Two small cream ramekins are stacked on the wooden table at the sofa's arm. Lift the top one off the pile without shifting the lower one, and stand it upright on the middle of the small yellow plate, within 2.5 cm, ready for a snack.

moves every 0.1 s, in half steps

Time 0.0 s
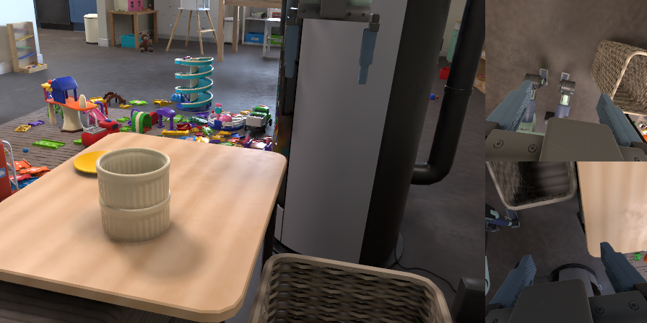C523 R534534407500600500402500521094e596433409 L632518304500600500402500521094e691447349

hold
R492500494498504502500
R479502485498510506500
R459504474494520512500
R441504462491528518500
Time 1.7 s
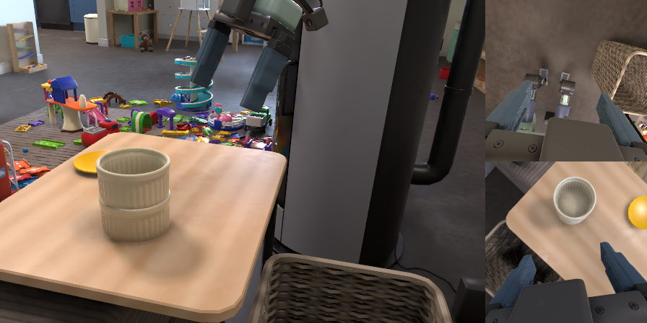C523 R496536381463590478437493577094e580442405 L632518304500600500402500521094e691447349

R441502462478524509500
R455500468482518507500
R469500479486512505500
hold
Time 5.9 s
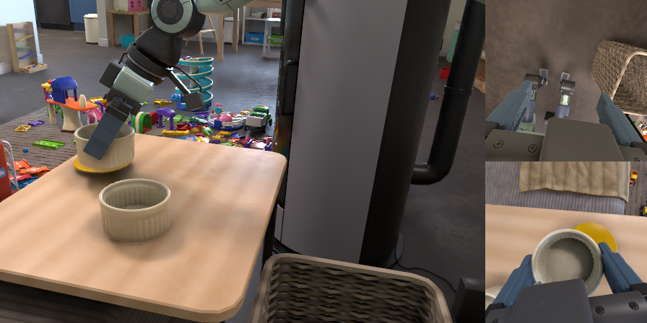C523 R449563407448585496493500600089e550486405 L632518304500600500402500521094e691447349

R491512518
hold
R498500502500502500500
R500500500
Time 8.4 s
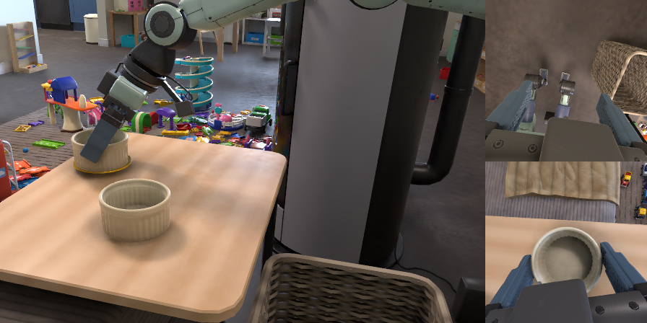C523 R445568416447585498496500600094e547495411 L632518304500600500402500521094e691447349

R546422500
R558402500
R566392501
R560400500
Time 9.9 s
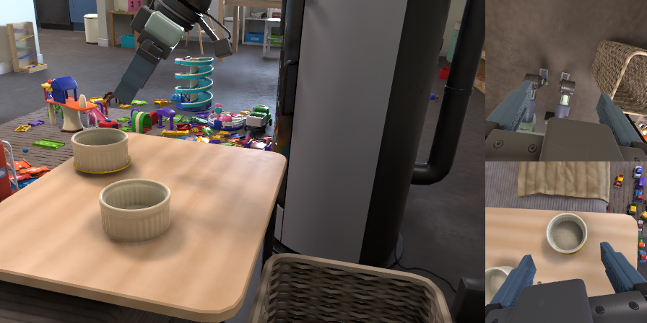C523 R459544417447585498496500600094e558465408 L632518304500600500402500521094e691447349

done
